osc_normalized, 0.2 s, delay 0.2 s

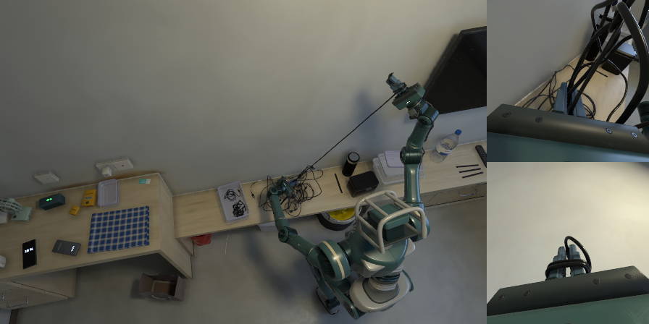R 483 -216 1016, 78 43 45, -31 -36 88, 9. L 616 69 131, 21 -89 -39, -97 -23 0, 5. Base. Camera -151 631 1998, 48 -15 -86, -40 -91 -7

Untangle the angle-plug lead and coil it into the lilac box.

[-0.010, -0.029, 0.005, 0.008, -0.007, 0.001, 1.00, 0.000, 0.000, 0.000, 0.000, 0.000, 0.000, 1.00, 0.000, 0.000, 0.000]
